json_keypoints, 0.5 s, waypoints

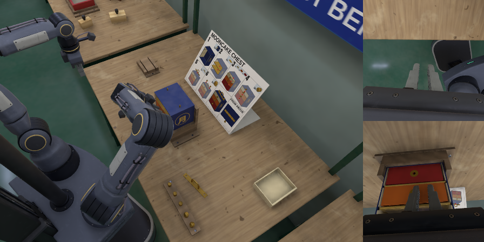R 483 -47 134, 55 -20 -81, 34 94 0, 16. L 363 270 260, 0 0 -100, -42 -91 0, 16. Base. Camera 27 -556 1023, 44 36 -82, 64 -77 0
{"right": {"points": [417.0, -22.4, 231.0, 476.8, -63.6, 133.8, 489.2, -29.7, 133.7]}, "left": {"points": [362.3, 269.4, 380.2, 355.0, 253.4, 260.1, 370.1, 286.3, 260.3]}, "base": [0.0, 0.0, 0.000]}

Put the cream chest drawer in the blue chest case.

{"right": {"points": [371.9, -67.0, 258.1, 414.1, -115.3, 153.7, 441.2, -73.3, 157.2]}}
